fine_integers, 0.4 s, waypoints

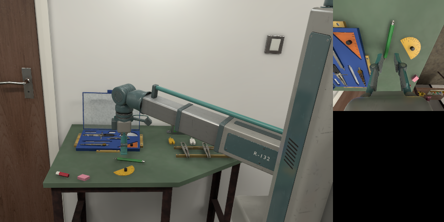R 489 559 57, 1 0 -100, -100 -6 -1, 28. Camera -549 519 630, 93 -11 -36, -9 -99 6
48884,55922,5740,-22804,21537,-99,2793

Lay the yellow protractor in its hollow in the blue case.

41677,54929,4564,-23086,21359,13,2794
